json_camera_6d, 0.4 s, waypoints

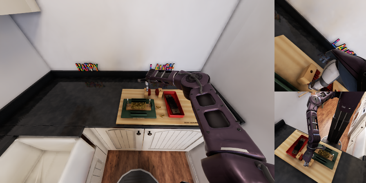R 79 -40 748, 0 72 70, 2 -70 72, 69, tips 13 -2 104, 19 80 106, 5 80 106, -8 34 55, -18 32 50. Camera 622, 0 -71 -70
{"arm": {"position": [0.079, -0.040, 0.748], "rotation": [-1.000, -0.015, 0.012, 0.019, -0.698, 0.716], "gripper": 0.069, "thumb": [0.013, -0.002, 0.104], "index": [0.019, 0.080, 0.106], "middle": [0.005, 0.080, 0.106], "ring": [-0.008, 0.034, 0.055], "little": [-0.018, 0.032, 0.050]}}

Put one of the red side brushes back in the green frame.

{"arm": {"position": [0.078, -0.003, 0.786], "rotation": [-1.000, -0.009, 0.019, 0.019, -0.700, 0.714], "gripper": 0.069, "thumb": [0.013, -0.001, 0.104], "index": [0.019, 0.080, 0.105], "middle": [0.005, 0.080, 0.106], "ring": [-0.008, 0.034, 0.055], "little": [-0.018, 0.033, 0.050]}}
